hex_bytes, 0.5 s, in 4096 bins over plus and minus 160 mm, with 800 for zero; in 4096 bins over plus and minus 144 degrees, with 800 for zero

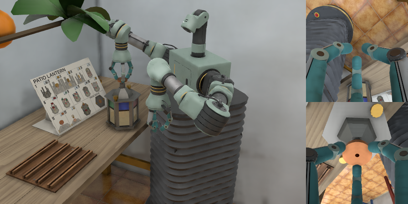R -146 600 1542, 0 100 0, 95 0 -32, 44, tips 0 -30 146, 26 14 145, -26 15 145. L 26 645 1134, 0 100 0, -63 0 -77, 19, tips 0 18 146, 15 -9 146, -14 -9 147. Base. Camera 854, 1 43 90, 100 -1 0

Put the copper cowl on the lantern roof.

7FB7FF896800800800CB38007BA81E86083C8277A683782B800800800800800800DD4800800800800800800800800800800800800
